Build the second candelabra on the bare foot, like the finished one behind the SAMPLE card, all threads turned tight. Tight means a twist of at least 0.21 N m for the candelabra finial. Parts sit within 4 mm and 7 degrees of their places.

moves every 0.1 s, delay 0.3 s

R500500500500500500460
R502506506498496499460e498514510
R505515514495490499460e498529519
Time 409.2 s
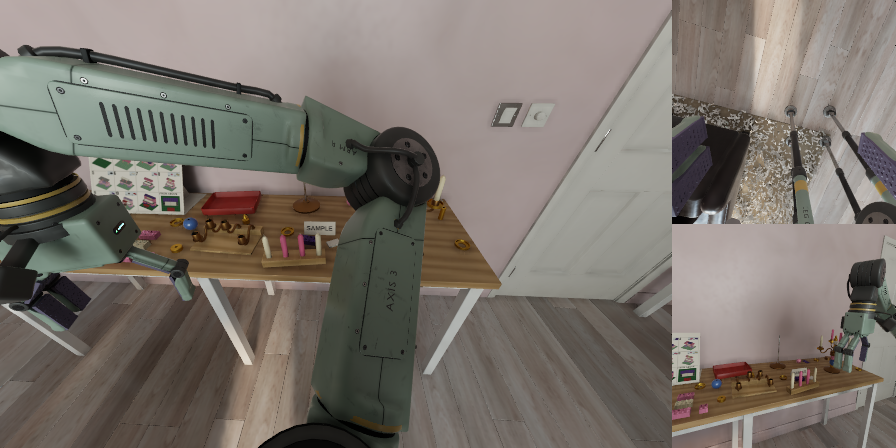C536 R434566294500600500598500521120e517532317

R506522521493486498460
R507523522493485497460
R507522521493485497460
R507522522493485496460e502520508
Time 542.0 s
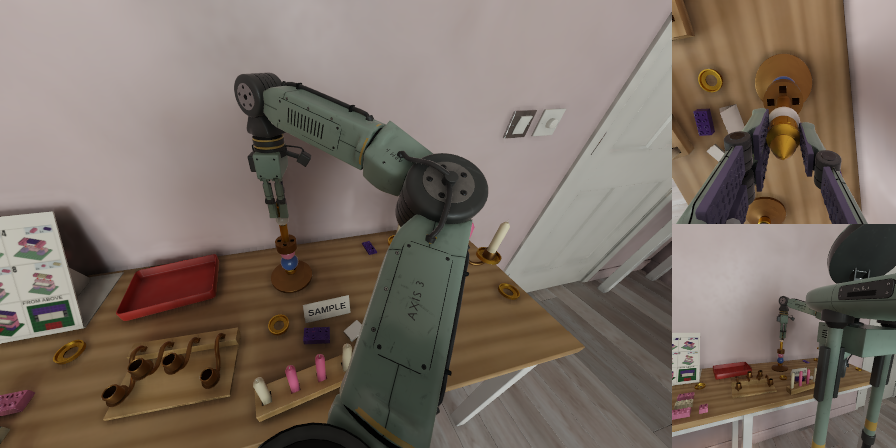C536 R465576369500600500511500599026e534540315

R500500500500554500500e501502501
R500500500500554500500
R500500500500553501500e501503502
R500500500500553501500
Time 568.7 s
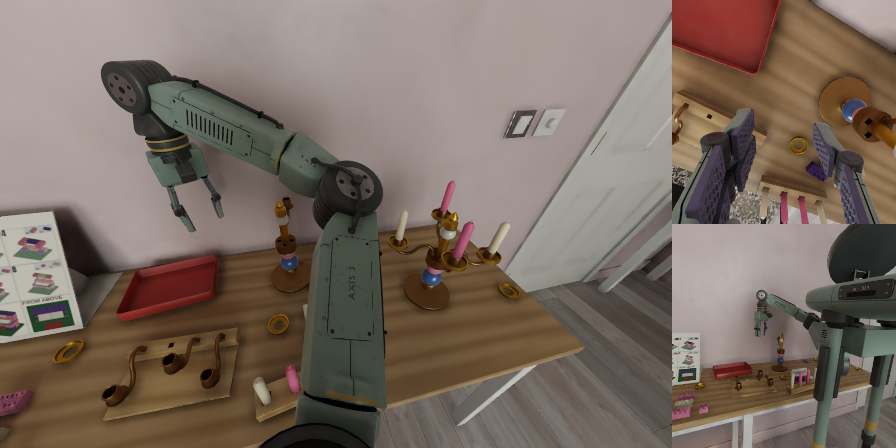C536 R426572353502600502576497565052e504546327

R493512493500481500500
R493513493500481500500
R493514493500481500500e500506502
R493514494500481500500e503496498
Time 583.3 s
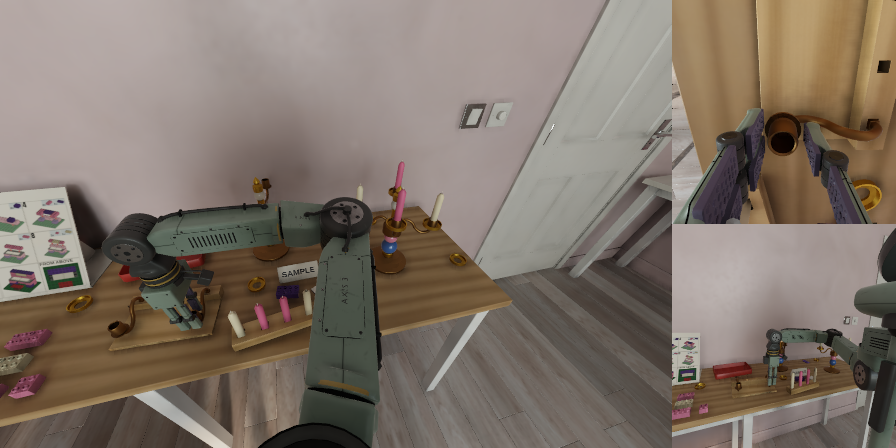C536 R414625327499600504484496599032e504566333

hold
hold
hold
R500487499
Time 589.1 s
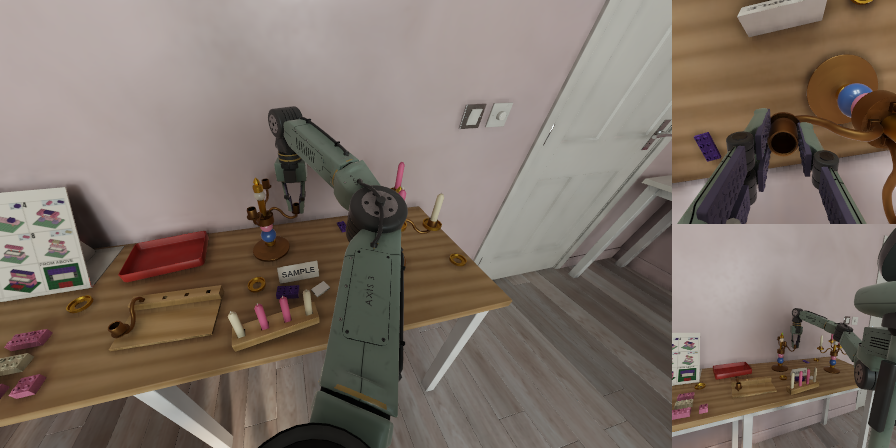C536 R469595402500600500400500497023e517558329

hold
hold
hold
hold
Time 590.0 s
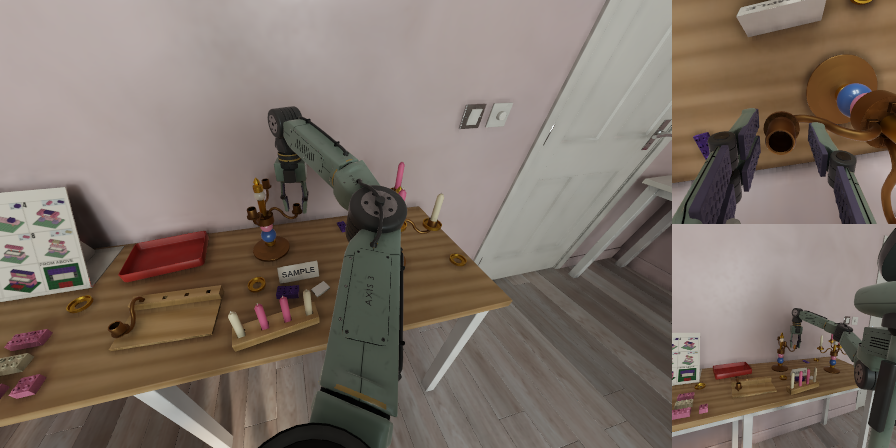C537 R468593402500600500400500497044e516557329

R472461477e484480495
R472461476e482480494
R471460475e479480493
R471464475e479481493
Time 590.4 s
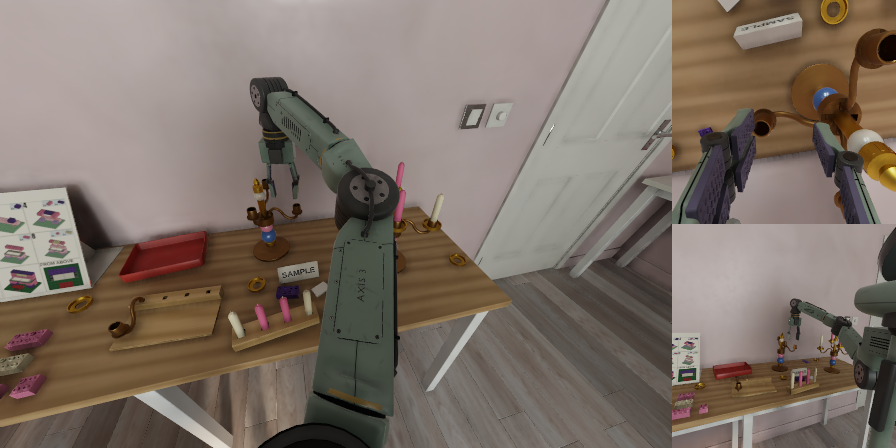C536 R461577396500600500400500497052e512549328

R467473471e483484493
R464485469500501500500e488489495
R463502469499508500500e494496497
R467516472499515501500
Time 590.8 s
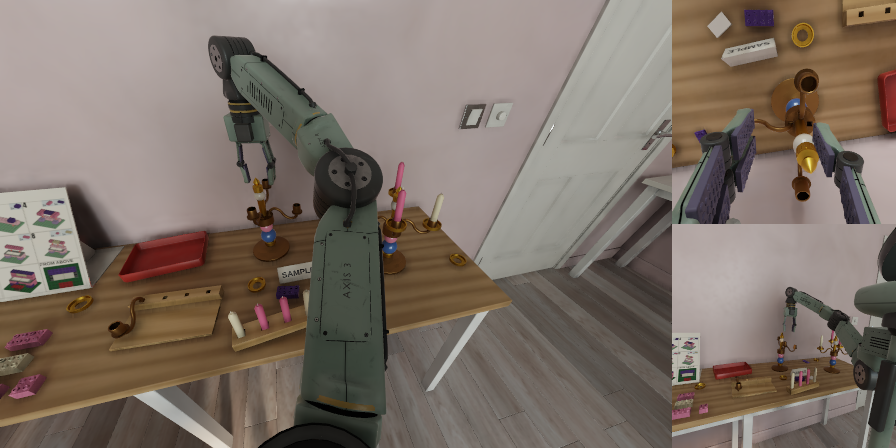C536 R449561385500600500400500497052e503541325

R469524473499518501500
R470526473500519501500
R469526473500519501500e498505503
R469527473500519501500e495503502
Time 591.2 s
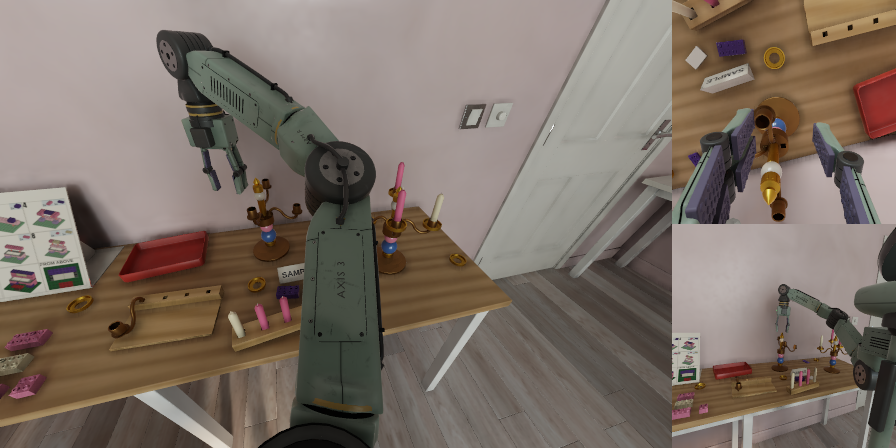C536 R434563372499600500401499511052e500538324

R469526474500519501500e492503502
R469526474499519501500e491504502
R469526474500519501500
R470525475500519501500e485510505
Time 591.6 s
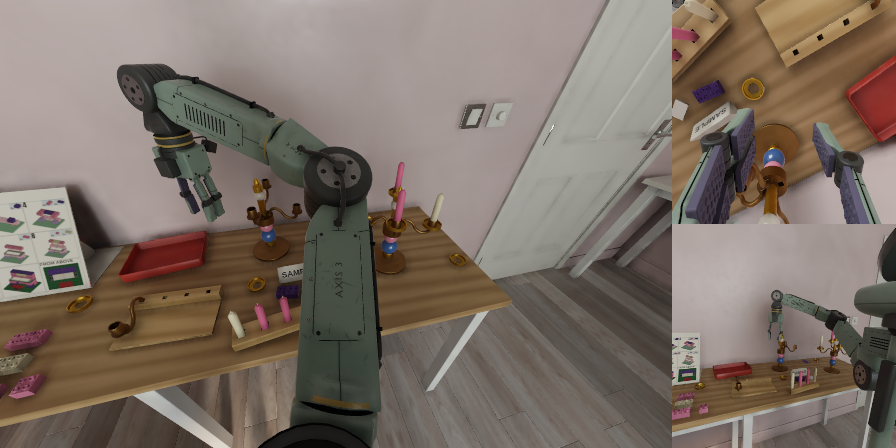C536 R421574361499600501407499538052e500540325

R469525473500519501500e482518508
R469525474500518501500e481514505
R470525474500518501500e480506501
R470525474500519501500
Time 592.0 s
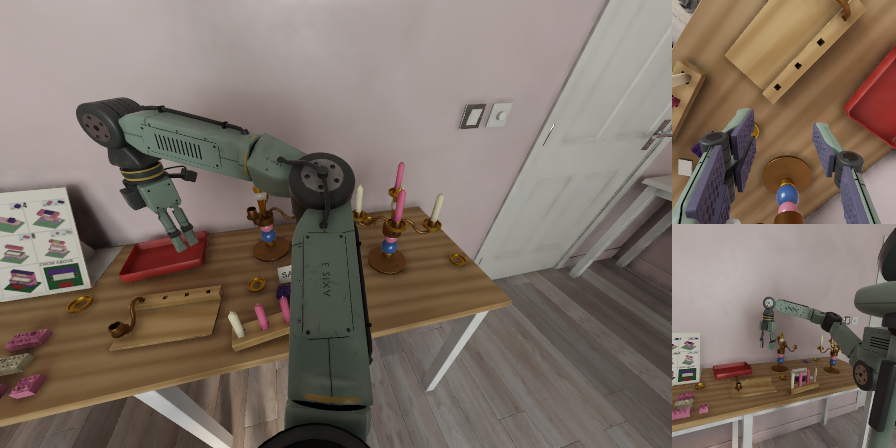C536 R407585350498600501422498563052e494543326

R470525474500519501500
R469526473501519500500e472517502
R469525474501519500500
R469526474500519501500
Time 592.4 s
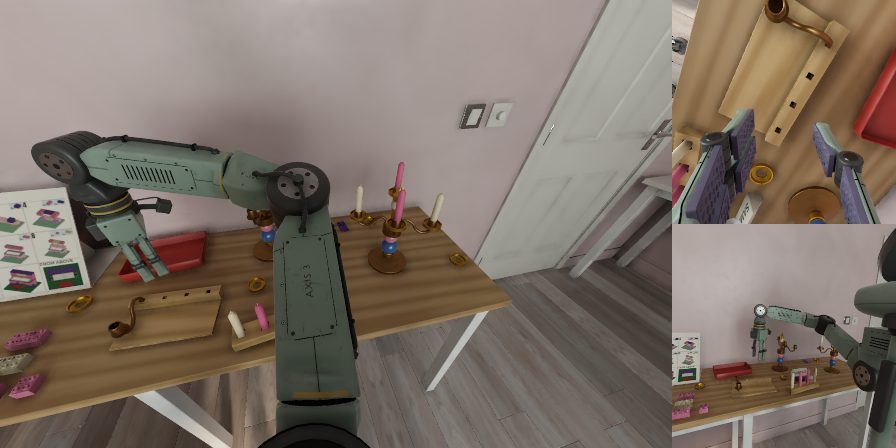C536 R392597337498600502445497583052e483548327

R471525475500518501500
R473523476501517501500
R478518481501513500500e478503493
R484513486500509500500
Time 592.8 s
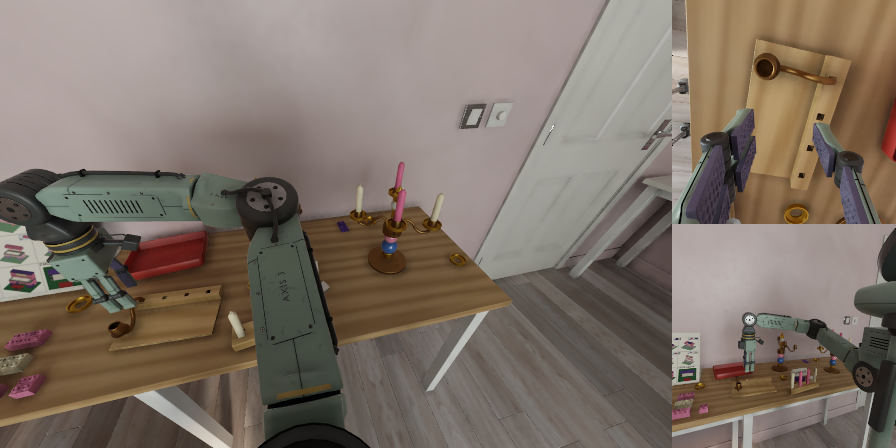C536 R379608326499600503470496595052e470554327

R492506493500505501500
R497502498500502501500
hold
hold
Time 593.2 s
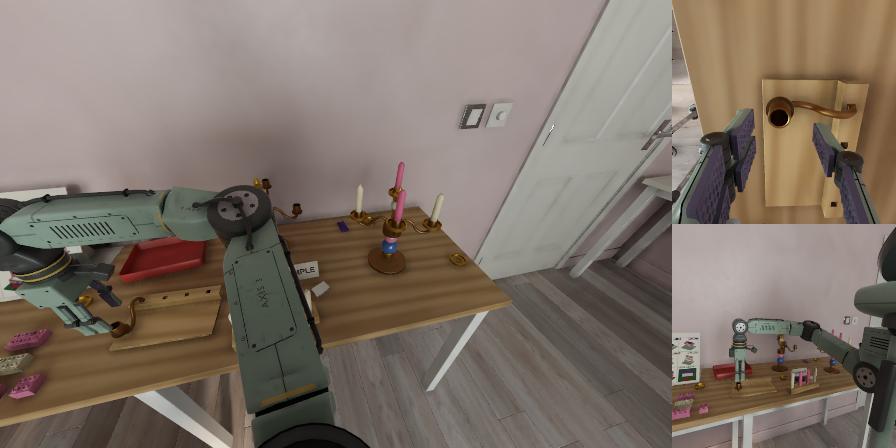C536 R372614320500600504483496599052e463556325

R501515500500500500486
R502528500
R502529500
R500519500e501506502
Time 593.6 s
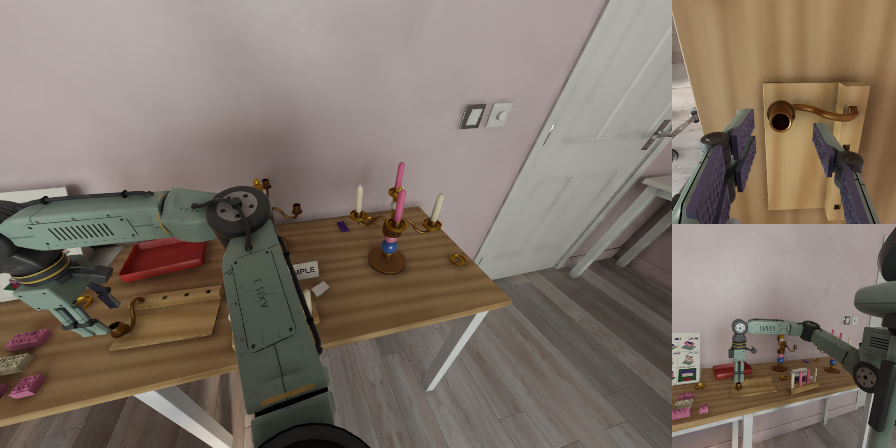C536 R372615320499600505484495599052e462556325

R500509499
hold
R500500500
R500499501500500501477
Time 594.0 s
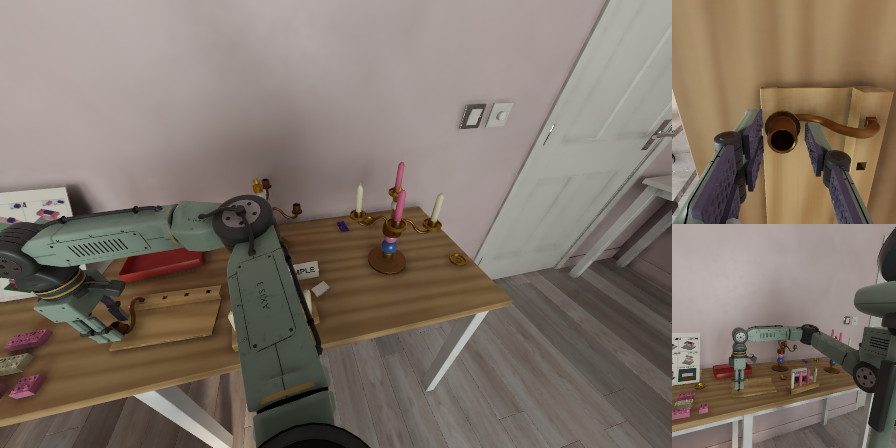C536 R372625320499600505484495599038e463561326

hold
R500500500
hold
hold
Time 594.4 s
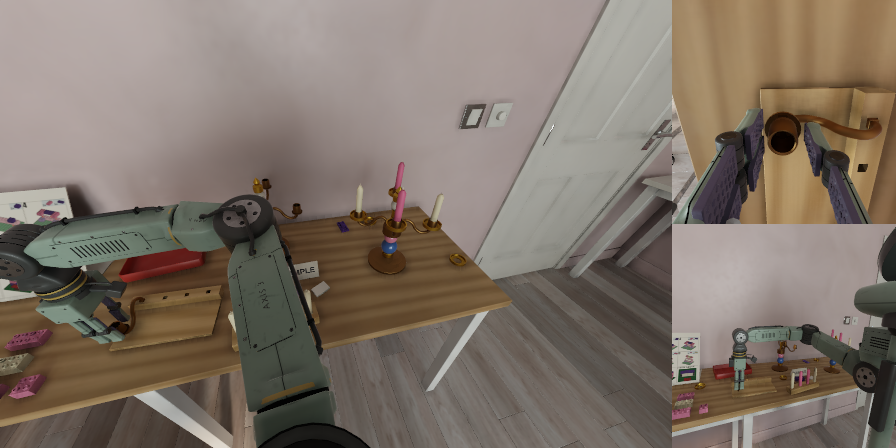C536 R372625320498600505484495599033e463561326

hold
hold
hold
R500487499
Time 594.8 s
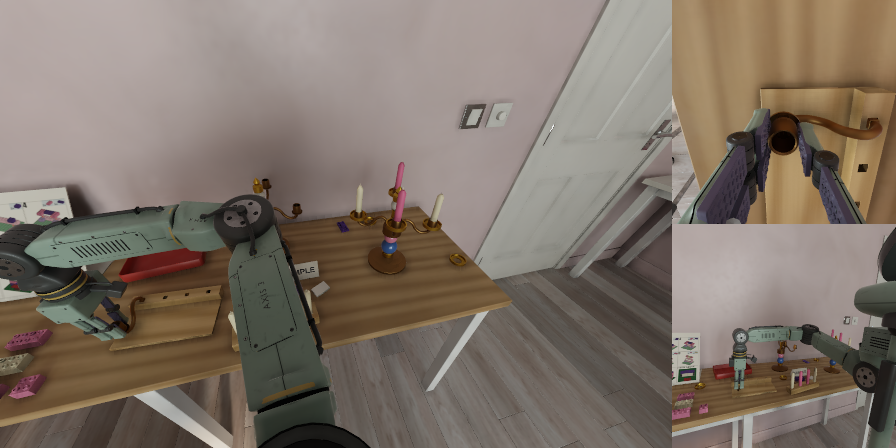C536 R372625320498600505484495599024e463561327

R501473500
R505465505500502500500
R509466512500505499500e508482497
R511475516499511499500
R512485517499516500500
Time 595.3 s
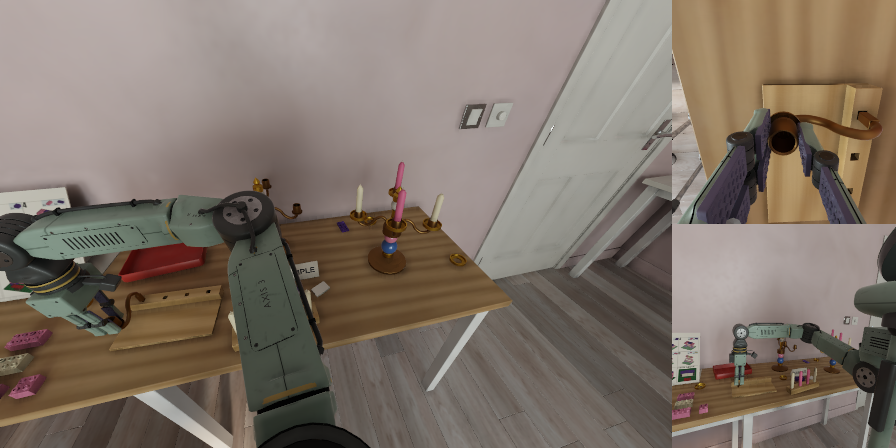C536 R373618320498600504484495599024e464559326

R512491518500519500500
R512492519500520500500
R511492518500519500500e510492500
R511493518500519500500e509492500
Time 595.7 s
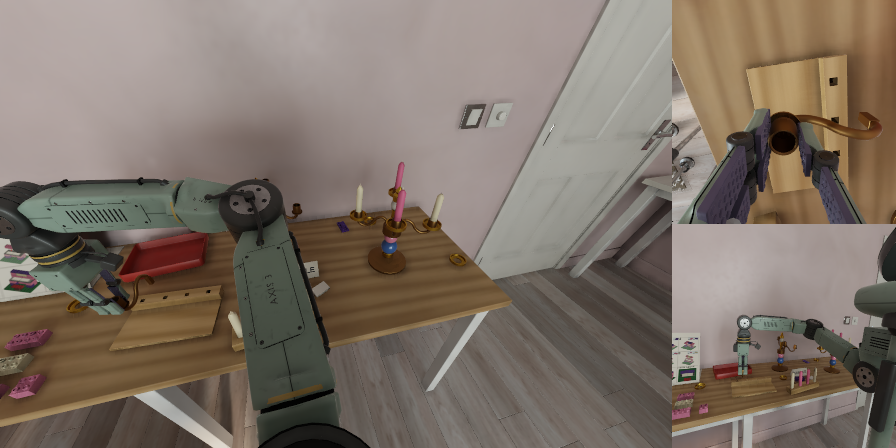C536 R378609327499600503502497600024e467553326

R512492518500519500500e509495501
R512492518499519500500e509494500
R512492517499519500500
R512491518500519500500
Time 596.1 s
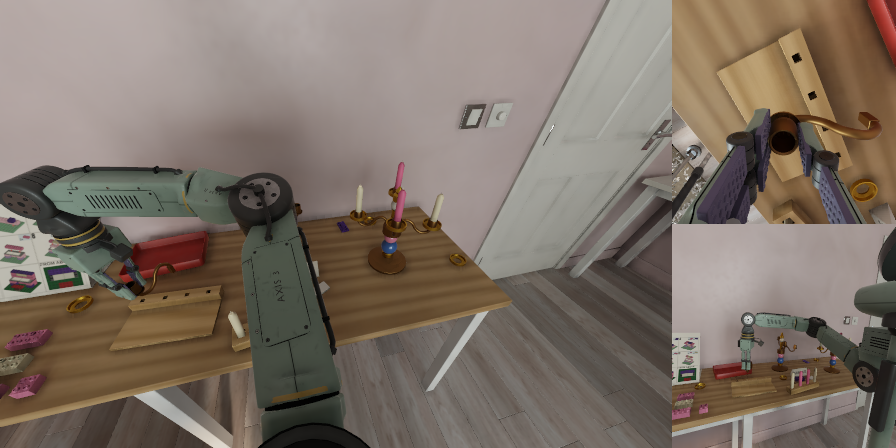C536 R383605335500600503535497594024e473551326

R511492517500518500500e507505504
R511492518500519500500e507508505
R512493518500519500500e507503503
R512492518500519500500e507497500
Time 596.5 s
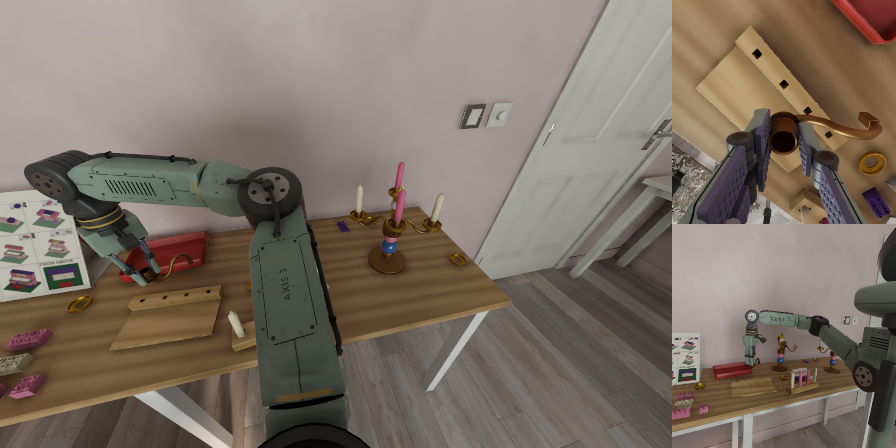C536 R388602343501600502559498581024e476549327

R512491518500520500500e507495499
R512491518500519500500e506495499
R512492518500519500500e506495499
R511492517500519500500e505496499
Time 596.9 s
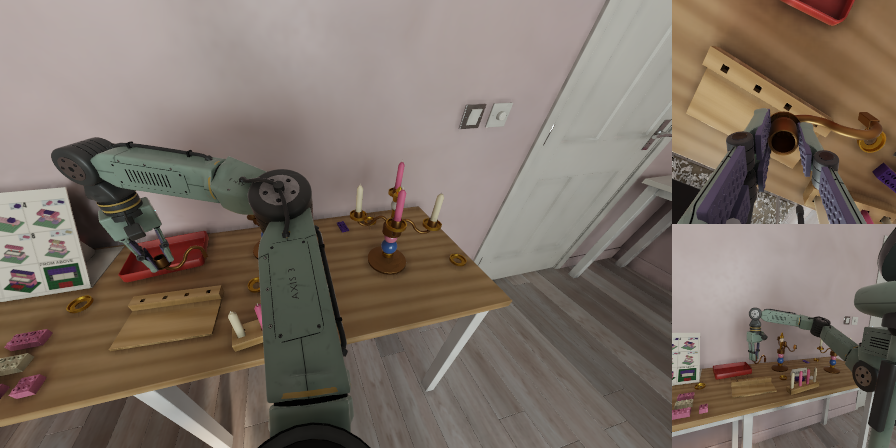C536 R393599350501600501577498564024e479550328

R511492518500519500500e505496499
R512492518500519501500e505496500
R511492517500518501500e505496499
R510493515500517500500e504496498
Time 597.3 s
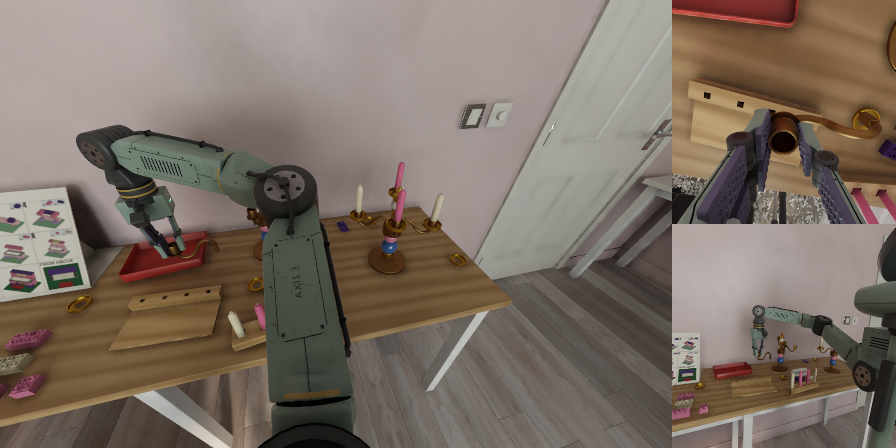C536 R398595357501600500592499539024e481548327

R508494513500514500500
R506495510500510500500
R504497505500505500500
hold
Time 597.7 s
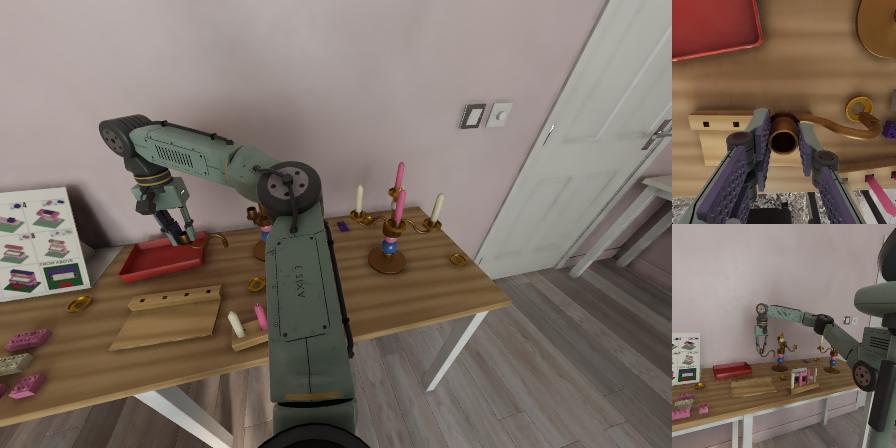C536 R403592365500600500599500512024e483546327

hold
hold
B502500500
R500500500 B510500500
B525500500
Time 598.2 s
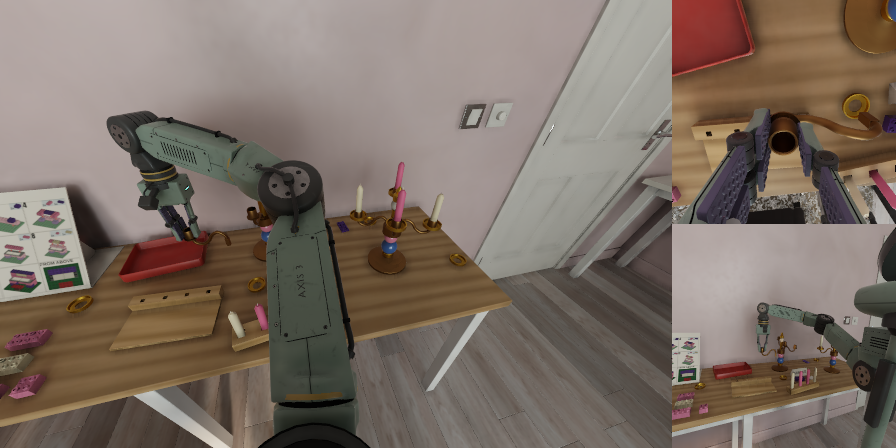C536 R404591366500600500600500507024e484546327

B537500500
B542500500
B535500499
B519500499
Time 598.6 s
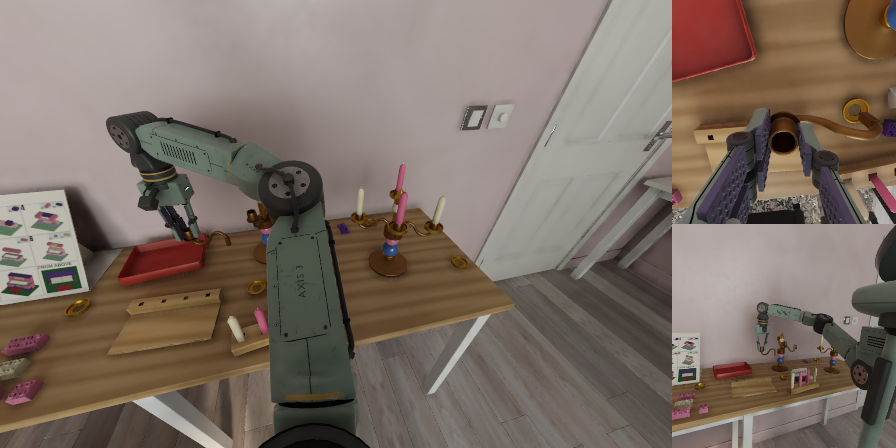C536 R404591366500600500600500507024e483546330

hold
hold
hold
hold
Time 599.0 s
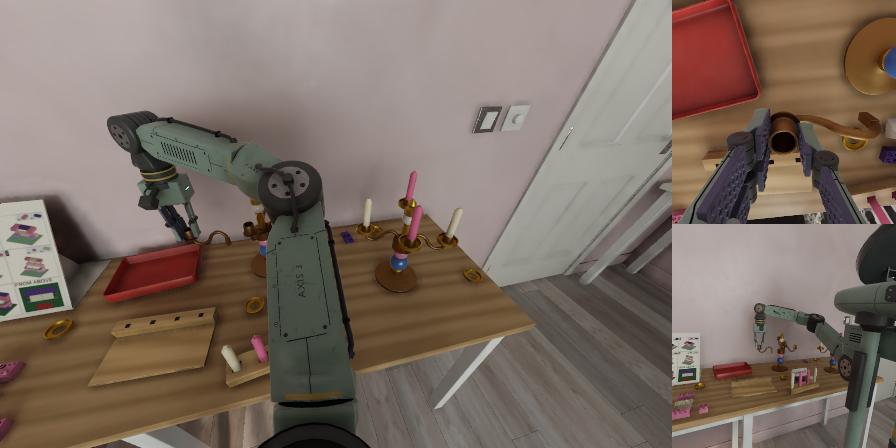C537 R404592366500600499600500507024e484546326

hold
hold
hold
R508496515500501500500
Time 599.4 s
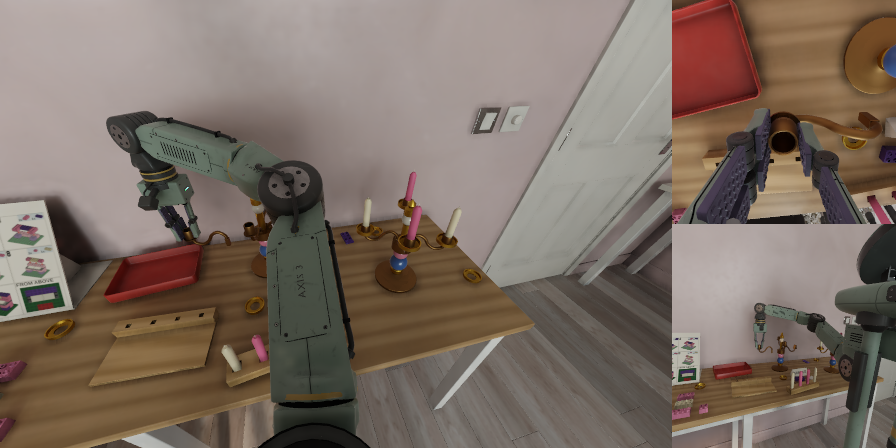C537 R404592366500600500600500507024e484546327

R517491529500502500500
R520490533500503500500
R516492528
R512494522501501500500
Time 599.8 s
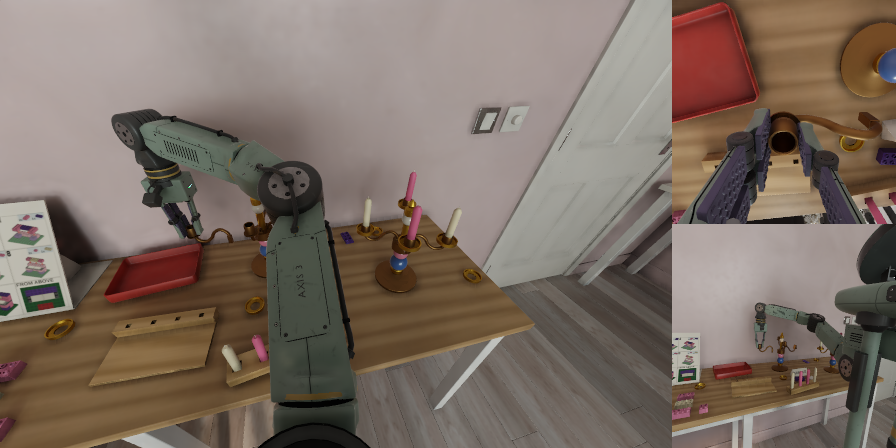C536 R406590370500600500600500506024e484546327

R509496516501501500500
R505497508
hold
R500499500
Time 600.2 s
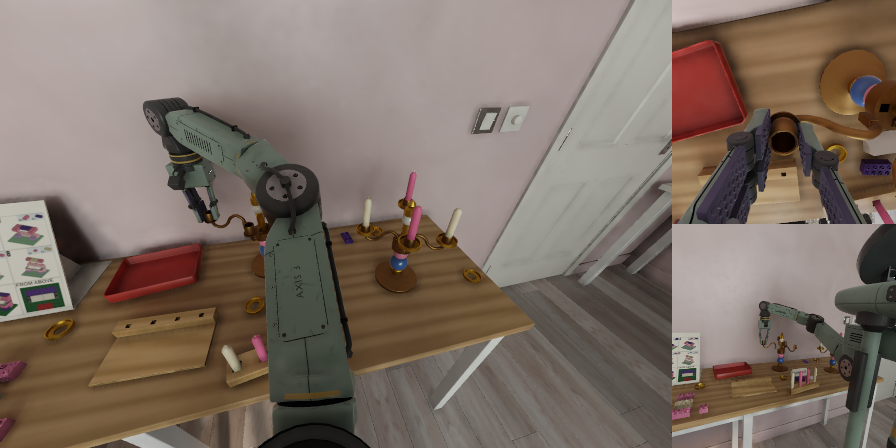C536 R413587381499600500600501504024e482548327

hold
hold
hold
R500500499
hold
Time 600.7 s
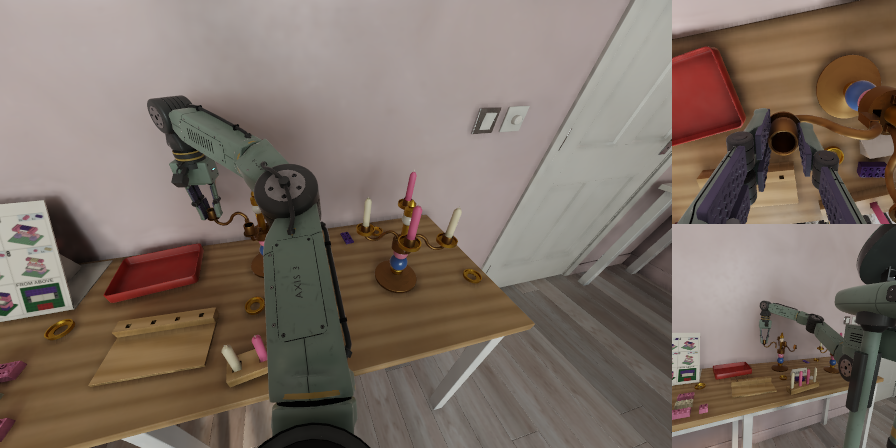C536 R413587382500600500600500504024e482548327

hold
hold
R509502500500500499500e509497500
R517504500e518496501
R515504501
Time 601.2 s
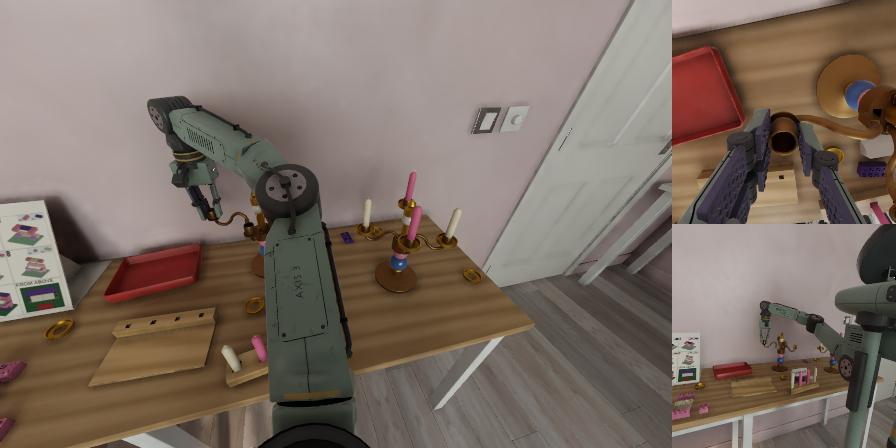C536 R413587382500600500600500503024e482548327

R506503501
R500504500
R499504500
R500505500
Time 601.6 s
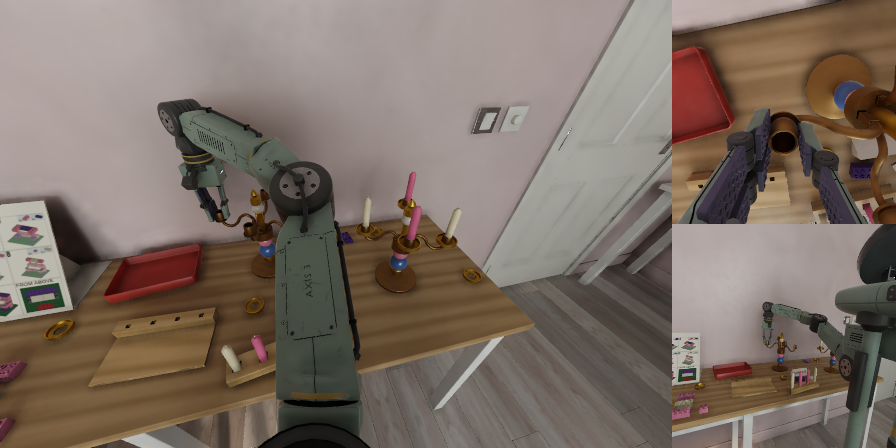C536 R418588382500600500600500503024e487547328

R500506500
R501509500
R500510500
R500509500
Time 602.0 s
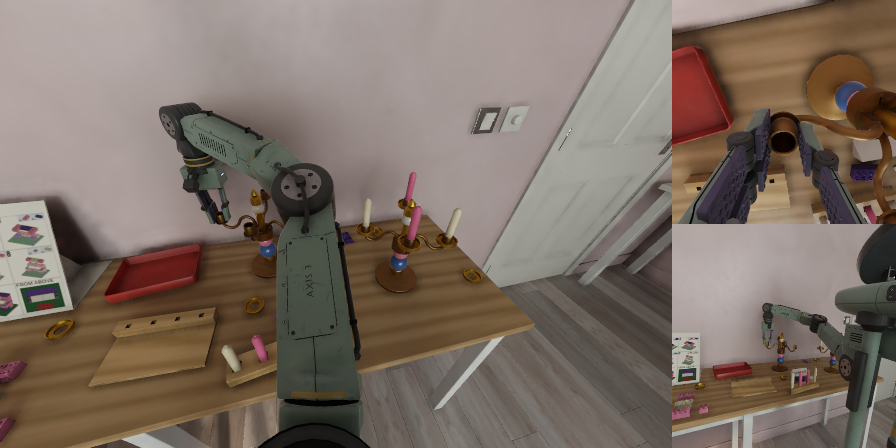C536 R418590382501600501600499503024e488548328

R500506500
hold
hold
hold
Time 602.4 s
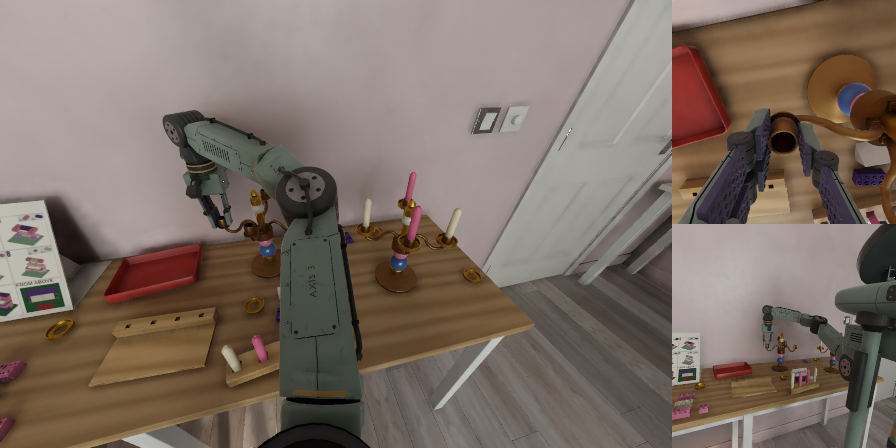C536 R419594382501600500600499503023e489549329

R500500500500500500520
hold
hold
hold
